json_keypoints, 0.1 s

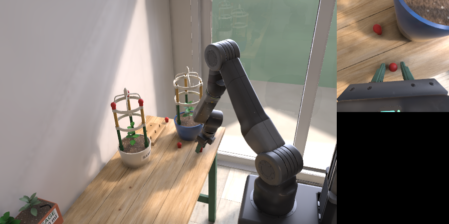R 428 -332 22, 33 -11 -94, -33 -94 0, 42. Base. Camera 99 853 988, 33 -79 -52, -94 -34 -7
{"arm": {"points": [388.5, -318.7, 134.0, 438.7, -303.0, 21.7, 418.2, -362.0, 21.6]}, "base": [0.0, 0.0, 0.000]}

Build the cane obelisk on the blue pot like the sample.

{"arm": {"points": [388.4, -318.6, 134.0, 432.2, -321.9, 21.7, 424.8, -343.1, 21.7]}}
